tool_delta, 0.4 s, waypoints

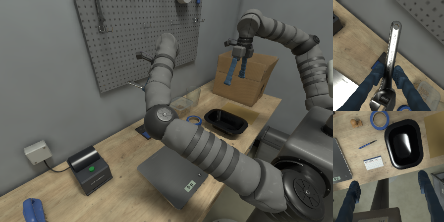R 349 306 739, 0 100 0, 77 0 64, 124. L -101 341 716, -43 85 31, 28 -21 94, 20. Camera 1612, 0 56 83, 100 0 0

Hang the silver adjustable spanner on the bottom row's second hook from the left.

R500500500500500500500 L505615379483529549480
